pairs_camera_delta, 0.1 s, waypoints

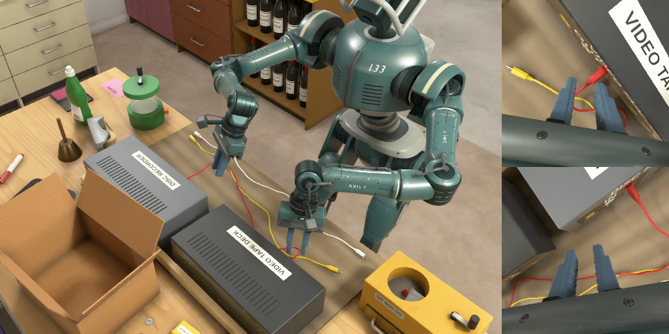R -90 4 1438, -33 79 52, -36 -61 71, 21. L 113 202 1302, -9 87 49, -99 -15 8, 24. Base. Camera 1133, -2 -74 -68

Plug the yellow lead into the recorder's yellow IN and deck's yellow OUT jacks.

R: position x=-7 y=-13 z=+17 rotation rx=+0.7 ry=+4.3 rz=+3.1 | L: position x=+5 y=-2 z=-1 rotation rx=-0.3 ry=-3.2 rz=-3.8 | base forward=+0 left=+1 turn_left=+0.0
